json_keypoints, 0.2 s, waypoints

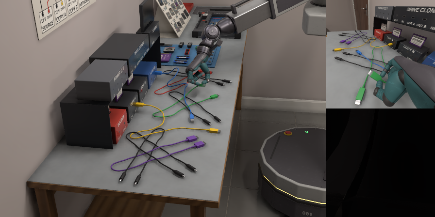R 456 591 42, -39 30 -87, 67 74 -5, 0, tips 18 35 105, 19 60 104, 7 33 70, -8 29 64, -17 31 56. Base. Camera -89 2113 777, 38 -80 -46, -91 -41 -4
{"arm": {"points": [502.4, 555.0, 146.3, 448.8, 584.0, 42.4, 462.3, 598.7, 41.5], "thumb": [17.7, 35.2, 105.2], "index": [19.1, 60.4, 103.6], "middle": [6.8, 32.6, 69.8], "ring": [-7.8, 28.7, 63.7], "little": [-16.8, 30.9, 55.9]}, "base": [0.0, 0.0, 0.000]}

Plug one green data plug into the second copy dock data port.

{"arm": {"points": [497.8, 550.1, 150.2, 450.3, 587.0, 45.9, 466.0, 599.3, 45.0], "thumb": [19.9, 55.2, 91.2], "index": [21.8, 44.4, 93.1], "middle": [6.8, 32.7, 69.3], "ring": [-8.1, 29.1, 62.5], "little": [-16.5, 30.9, 56.2]}, "base": [0.0, -0.1, 0.000]}
